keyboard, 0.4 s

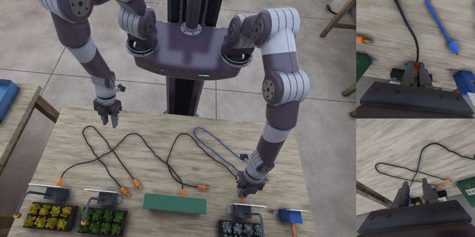R -261 734 346, -10 94 -33, 95 0 -30, 34. L 304 830 76, -4 92 -38, 100 1 -9, 14. Base. Camera 891, 4 89 45, 100 -4 0

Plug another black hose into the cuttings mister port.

L> a1 f1 s11 x14
